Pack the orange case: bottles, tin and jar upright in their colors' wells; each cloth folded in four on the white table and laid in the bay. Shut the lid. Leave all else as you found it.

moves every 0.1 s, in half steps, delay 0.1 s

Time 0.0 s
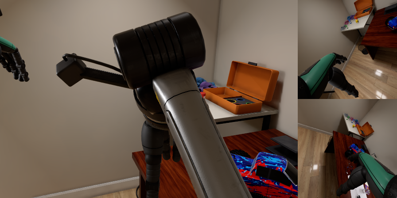C517 R511553332500600500526500597096t515488623i521606624m504606625r487607622l472604602e528558248 L418536401500600501474501404096t515512623i521394624m504394625r487393622l472396602e335524359

hold
L498500501
L493506507502500496500
L482514519503500491500
L469522532505498485500e459542503
L455532541507496481500e447558499
L440538547512494478500e432566492
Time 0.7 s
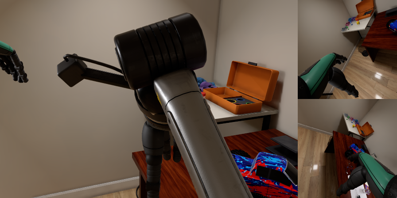C517 R511553332500600500526500597096t515488623i521606624m504606625r487607622l472604602e528558248 L415539405506600503474504403096t515512623i521394624m504394625r487393622l472396602e330529359

L426542548516494477500e416574478
L413540545522492479500e408568462
L401542539525490484500e407564449
R499498498 L396536527528490489500e412558438
L399532514531490496500e414546427
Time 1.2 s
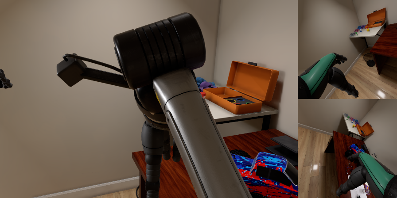C517 R511553332500600500526500597096t515488623i521606624m504606625r487607622l472604602e528558248 L392551419525594523484527405096t515512623i521394624m504394625r487393622l472396602e303550348

L405524500531492504500e421526420
L419516489529496507500e434510421
L435512481527500511500e446496425
L451510477523502514500e460490435
L467504479519504514500e470486448
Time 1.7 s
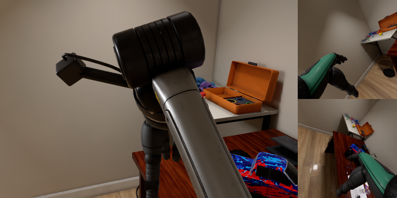C517 R511553332500600500526500597096t515488623i521606624m504606625r487607622l472604602e528558248 L370556418520585548485551416096t515512623i521394624m504394625r487393622l472396602e286552328

L481504482513504513500
L490502488508504509500
hold
hold
L500500500
